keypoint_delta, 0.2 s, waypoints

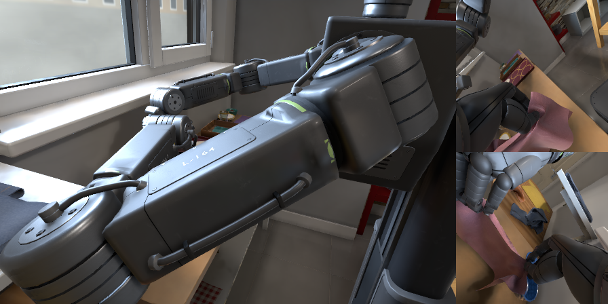R -202 368 612, -20 98 8, -34 0 -94, 0, tips 18 39 100, 19 48 106, 4 30 101, -11 39 102, -23 40 92. L -61 367 562, -5 100 2, -34 0 -94, 0, tips 16 -38 100, 15 -49 105, 4 -37 105, -11 -38 103, -23 -39 92. Base. Camera 514, 2 43 90, 100 -5 0

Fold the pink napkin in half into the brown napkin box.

R501500503499500499499500499t500520488i497477489m500498499r500501500l500501500 L501500503499500495502500503t501480488i502519491m501509494r500499500l500499500 B500471499
